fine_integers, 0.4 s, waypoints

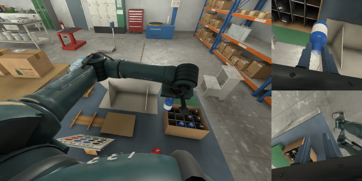R 331 -350 325, 0 0 -100, -100 0 0, 27. L 472 5 232, 44 6 -89, -20 98 -4, 23. Base. Head 23 43. Camera 106 32 586, 68 28 -68, 39 -92 0
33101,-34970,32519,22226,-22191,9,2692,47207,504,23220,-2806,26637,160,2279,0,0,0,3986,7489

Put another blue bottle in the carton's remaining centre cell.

33115,-35015,32478,22231,-22194,-9,2692,48963,-8470,20295,-3011,26815,421,1694,-7,6,1,3977,7489
